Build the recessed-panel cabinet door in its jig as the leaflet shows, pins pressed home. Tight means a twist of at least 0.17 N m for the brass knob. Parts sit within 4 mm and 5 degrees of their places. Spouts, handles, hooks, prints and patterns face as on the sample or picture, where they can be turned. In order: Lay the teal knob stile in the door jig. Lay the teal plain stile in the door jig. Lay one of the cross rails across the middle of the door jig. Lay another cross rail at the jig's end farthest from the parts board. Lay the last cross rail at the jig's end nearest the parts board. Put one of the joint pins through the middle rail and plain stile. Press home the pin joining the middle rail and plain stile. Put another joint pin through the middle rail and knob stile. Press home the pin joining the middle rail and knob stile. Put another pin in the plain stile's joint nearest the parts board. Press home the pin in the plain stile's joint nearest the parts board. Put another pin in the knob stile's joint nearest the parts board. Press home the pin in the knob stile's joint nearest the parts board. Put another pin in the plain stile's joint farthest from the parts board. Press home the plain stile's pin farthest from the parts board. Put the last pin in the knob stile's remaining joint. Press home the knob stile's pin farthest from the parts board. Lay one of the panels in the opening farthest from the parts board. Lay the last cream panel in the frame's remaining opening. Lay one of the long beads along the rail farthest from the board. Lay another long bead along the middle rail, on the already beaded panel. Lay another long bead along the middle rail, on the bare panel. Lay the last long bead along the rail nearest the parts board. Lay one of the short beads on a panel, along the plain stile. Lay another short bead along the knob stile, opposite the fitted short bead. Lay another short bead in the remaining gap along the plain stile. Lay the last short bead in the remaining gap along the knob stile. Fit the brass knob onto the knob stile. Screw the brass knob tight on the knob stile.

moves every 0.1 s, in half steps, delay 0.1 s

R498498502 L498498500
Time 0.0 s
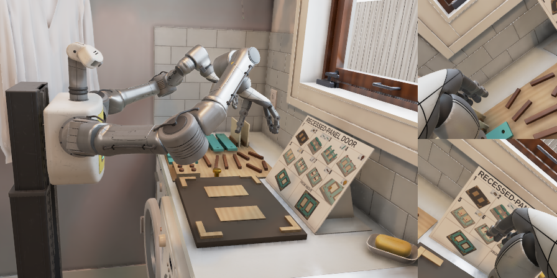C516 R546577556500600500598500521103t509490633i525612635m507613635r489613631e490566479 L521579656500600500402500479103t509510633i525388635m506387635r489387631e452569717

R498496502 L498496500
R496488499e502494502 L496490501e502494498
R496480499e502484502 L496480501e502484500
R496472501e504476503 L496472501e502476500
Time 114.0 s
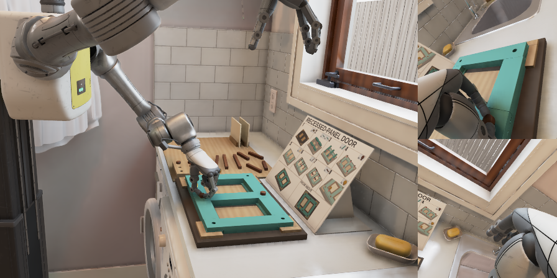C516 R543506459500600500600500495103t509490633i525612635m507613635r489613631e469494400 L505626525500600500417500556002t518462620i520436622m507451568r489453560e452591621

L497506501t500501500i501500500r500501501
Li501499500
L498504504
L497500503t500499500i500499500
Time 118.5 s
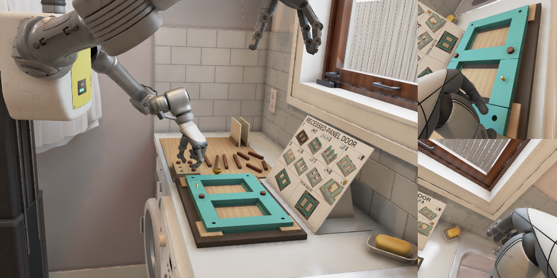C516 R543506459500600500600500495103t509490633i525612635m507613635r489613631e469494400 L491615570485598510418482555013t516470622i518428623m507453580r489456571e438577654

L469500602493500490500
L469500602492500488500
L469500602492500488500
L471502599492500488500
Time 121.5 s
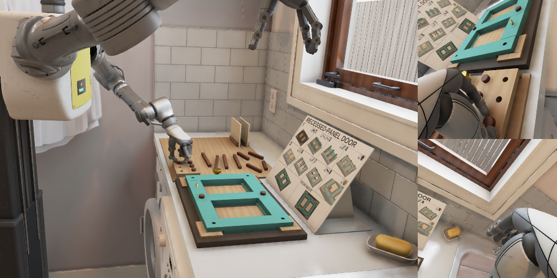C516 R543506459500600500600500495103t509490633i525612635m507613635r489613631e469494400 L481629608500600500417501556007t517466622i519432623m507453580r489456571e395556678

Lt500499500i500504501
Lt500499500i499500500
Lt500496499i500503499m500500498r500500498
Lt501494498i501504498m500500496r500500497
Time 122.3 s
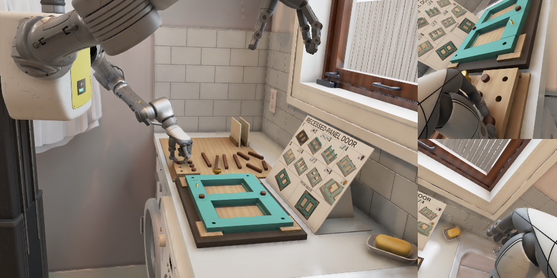C516 R543506459500600500600500495103t509490633i525612635m507613635r489613631e469494400 L480629608500600500417500556003t517463622i519435623m507453576r489456567e395556678

hold
Lt500495499m500500497r500499497
L497490501
L497470501t500495499m500500497r500499497
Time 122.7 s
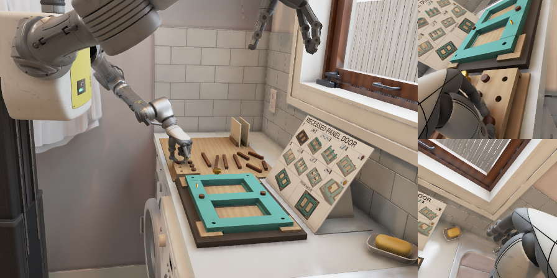C516 R543506459500600500600500495103t509490633i525612635m507613635r489613631e469494400 L480629608500600500417500556003t517463622i518434623m507453572r489456564e395556678

L503450497
L513434491t500496498i501505498m500499498r500499498
L537438481
L566460466
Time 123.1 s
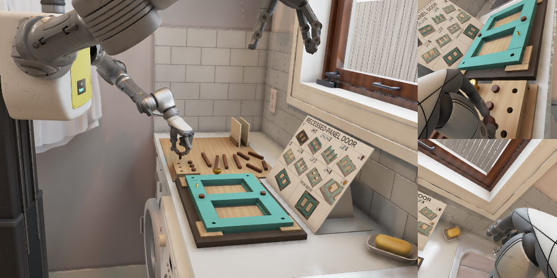C516 R543506459500600500600500495103t509490633i525612635m507613635r489613631e469494400 L483618607500600500417500555003t517463622i518434623m507452569r489455561e397550680

L589478454
L596490451
L597496449t500495499r500499500
L595496449
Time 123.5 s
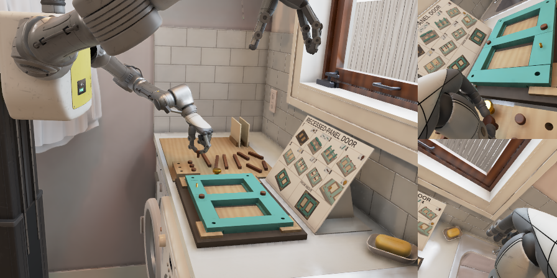C516 R544506459500600500600500495103t509490633i525612635m507613635r489613631e469494400 L502614598499600500417500556004t517463622i519434623m507452569r489454561e416557675

L595496450t500495499
L595498450t500495498
L596498451t500495498
L596498451t500495498
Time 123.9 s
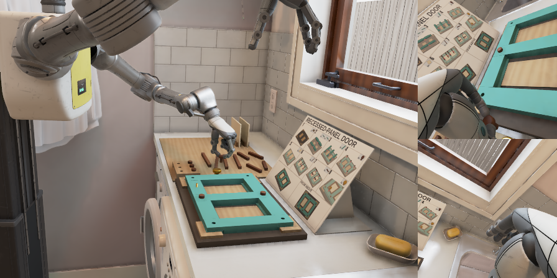C516 R543506459500600500600500495103t509490633i525612635m507613635r489613631e469494400 L524614587499600500417499556004t517463622i519434623m507452569r489453561e437564664

L590500455t500496499
L581506462t500496499
L556514473t500496499
L525522487t500495499
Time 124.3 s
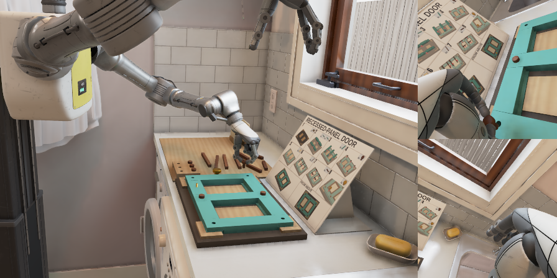C516 R544506459500600500600500495103t509490633i525612635m507613635r489613631e469494400 L543615577499600500417499556004t517463622i519434623m507452569r489453561e455566651

L504522500t499495499
L497512503t499495499
Lt499495498
Lt499495498
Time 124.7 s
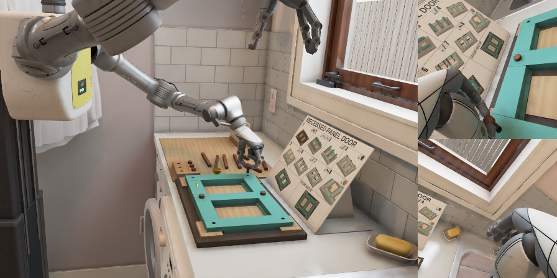C516 R543506459500600500600500495103t509490633i525612635m507613635r489613631e469494400 L545619576500600500417500556004t517463622i519434623m507452569r489453561e457568647

Lt499495498
Lt499496499i501505498
Lt499496499
L497498503t499496499
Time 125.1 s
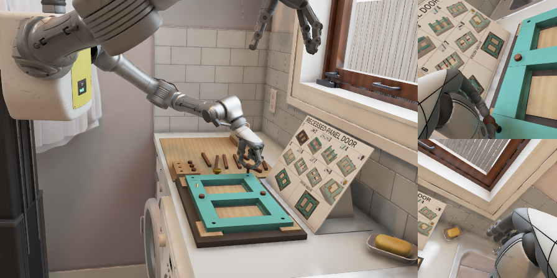C516 R543506459500600500600500495103t509490633i525612635m507613635r489613631e469494400 L546619576500600500417500556004t517463622i519434623m507452569r489453561e457568647

Lt499495498
Lt499495498
Lt499495498
Lt499496499
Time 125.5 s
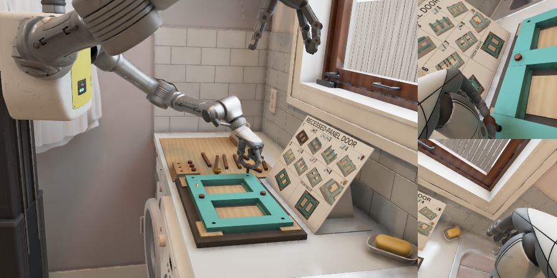C516 R543506459500600500600500495103t509490633i525612635m507613635r489613631e469494400 L545619576500600500417500556004t517463622i519434623m507452569r489453561e456568647

Lt499496499
L499504502t499496499
L499510502t499495498
L499512502t499495498
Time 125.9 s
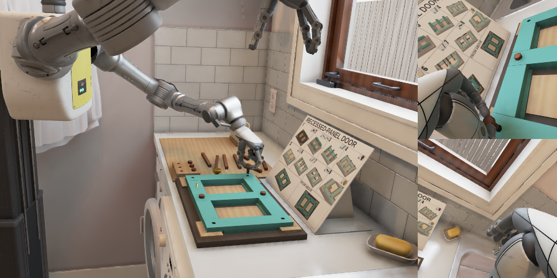C516 R543506459500600500600500495103t509490633i525612635m507613635r489613631e469494400 L546620576500600500417500556004t517463622i519434623m507452569r489453561e456568647

L499510502t499495499
L497508501t499496499
L497508501t499496499
L497506501t499495498
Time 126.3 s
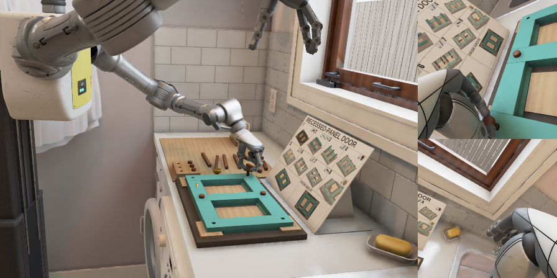C516 R543506459500600500600500495103t509490633i525612635m507613635r489613631e469494400 L546622576500600500417500556004t517463622i519435623m507452569r489453561e456569646

Lt499495499
Lt499495499
Lt499495499
L497500501t499492498i501507498r500501501
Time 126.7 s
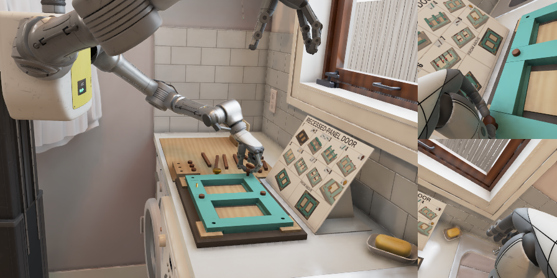C516 R543506459500600500600500495103t509490633i525612635m507613635r489613631e469494400 L546623576500600500417500556004t517464622i519435623m507452569r489453561e456570646

L497508503t500484494i502515493m500500501r500501502
L497516501t502475488i505523486r500501501
L497520501t502472487i505525484m500500499
L498520499t502472487i505525485r500499499
